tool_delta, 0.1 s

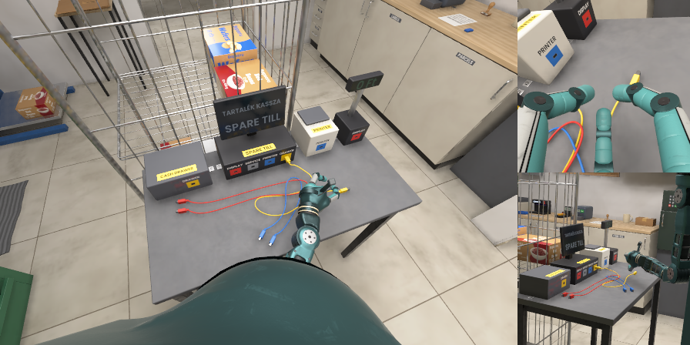R 235 671 425, 57 43 70, 36 64 -68, 24, tips 0 -21 152, 18 10 153, -17 10 153. Base. Head 11 54. Camera 765, 0 81 58, 100 0 0

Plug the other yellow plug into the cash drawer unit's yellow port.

R509509511492500518501t500499501i500500500m500501500 B500500500 E499500
